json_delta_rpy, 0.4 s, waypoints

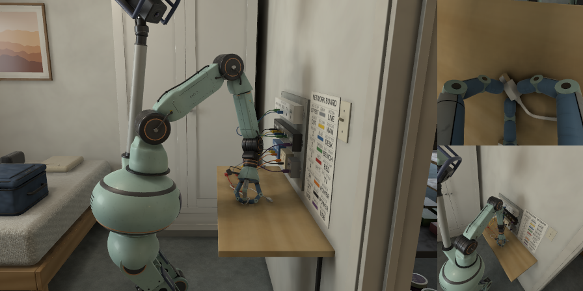R 339 -57 806, -26 -41 -88, 48 73 -48, 23, tips 0 -19 133, 17 10 132, -17 10 133. Base. Camera -144 -1226 1344, 29 93 -23, 96 -30 1

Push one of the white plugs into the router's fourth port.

{"arm": {"position": {"x": 6.7, "y": 4.1, "z": -4.1}, "rotation": {"roll": -0.2, "pitch": 0.0, "yaw": 0.0}, "grip": 0.03, "thumb": {"thumb_x": 0.0, "thumb_y": 8.1, "thumb_z": -5.3}, "index": {"index_x": -11.6, "index_y": -6.1, "index_z": -6.2}, "middle": {"middle_x": 10.7, "middle_y": -5.8, "middle_z": -6.3}}, "base": {"forward": 0.1, "left": 0.0, "turn_left": 0.0}}
